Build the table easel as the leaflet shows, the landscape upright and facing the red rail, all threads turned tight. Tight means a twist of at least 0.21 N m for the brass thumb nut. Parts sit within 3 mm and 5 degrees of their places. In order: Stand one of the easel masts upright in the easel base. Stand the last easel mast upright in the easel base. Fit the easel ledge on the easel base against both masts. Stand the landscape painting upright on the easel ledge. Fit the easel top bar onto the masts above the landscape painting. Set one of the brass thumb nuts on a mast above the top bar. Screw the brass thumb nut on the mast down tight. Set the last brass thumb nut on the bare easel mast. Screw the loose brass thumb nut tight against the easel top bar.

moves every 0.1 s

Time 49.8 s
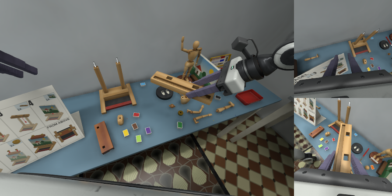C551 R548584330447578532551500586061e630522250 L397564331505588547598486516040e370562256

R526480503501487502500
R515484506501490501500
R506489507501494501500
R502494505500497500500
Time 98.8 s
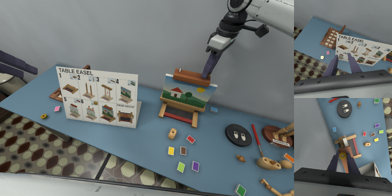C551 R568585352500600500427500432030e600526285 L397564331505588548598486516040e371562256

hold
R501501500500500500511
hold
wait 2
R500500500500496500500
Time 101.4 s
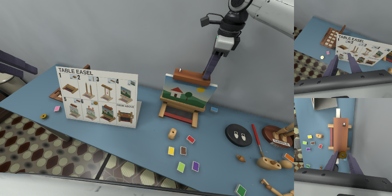C551 R568584352500600500536500593041e601527285 L397564331505588547598486516040e370562256

R500499500500450500500
R500500500500453500500
R500500500500471500500
hold
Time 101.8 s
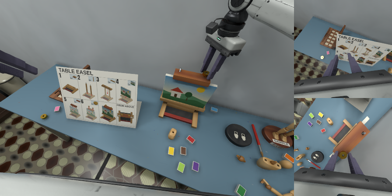C551 R568584352500600500476500597041e600528285 L397564331505588548598486516040e371562256

R500500500500499500500
R500500500500500500460
hold
hold
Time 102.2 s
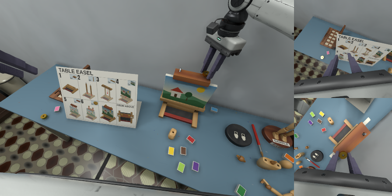C551 R568584352500600500472500596030e600528285 L397564331505588548598486516040e371562256

hold
hold
hold
R500500500500503500500
R500500500500521500500e500497500
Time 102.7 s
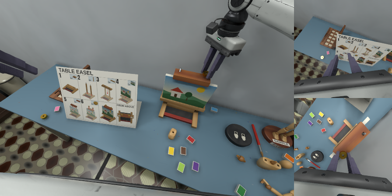C551 R568584352500600500478500598030e600528285 L397564331505588548598486516040e371562256

R500500500500541500500
R500500500500549500500
R500500500500550499500
R500500500500550499500e499496500
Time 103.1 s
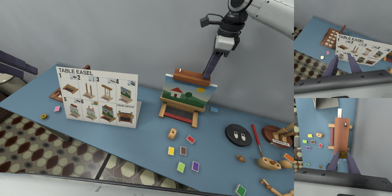C551 R568584352500600500541500591030e600528285 L397564331505588548598486516040e371562256

R500500500500550500500
R501500500500550500500
R500500500500550499500
R500500500500550499500
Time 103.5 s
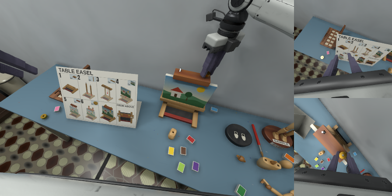C551 R568584352500600500596500528030e601527285 L397564331505588547598486516040e371562256

R500500500500550500500e500497500
R501500500500550500500
R500500500500550500500
R500500500500551500500
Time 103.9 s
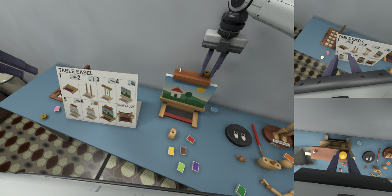C551 R568584352500600500592500462030e601527285 L397564331505588548598486516040e371562256

R500500500500551500500e500499500
R500500500500550500500
R500500500499550500500
R500500500499550500500e498497501
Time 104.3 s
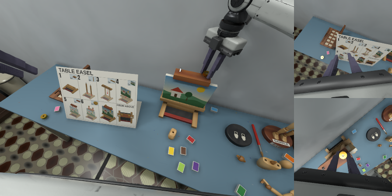C551 R568584353500600500530500405030e600527285 L397564331505588547598486516040e371562256

R500500499500550500500
R500500499500550500500
R500500500500550500500
R500500500500550500500e499499501
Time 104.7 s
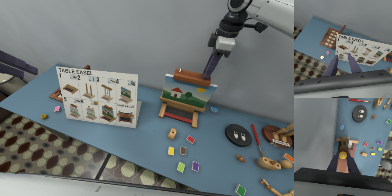C551 R568585352500600500464500407030e601527285 L397564331505588548598486516040e371562256

R500500500500547500500
R500500500500529500500
hold
hold
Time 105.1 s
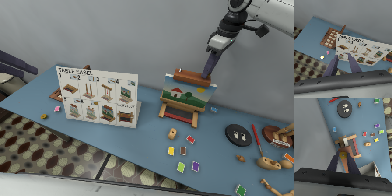C551 R568584352500600500427500431030e600526285 L397564331505588547598486516040e371562256

R500500500500500500500
hold
R500500500500500501511
hold
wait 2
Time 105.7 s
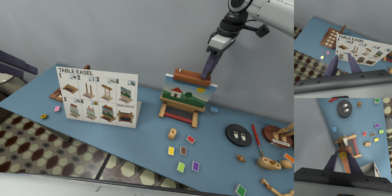C551 R568584352500600500427500431041e601527285 L397564331505588548598486516040e371562256

R500500500500496500500
R500500500500477500500e499498501
R500500500500457500500
R500500500500447500500
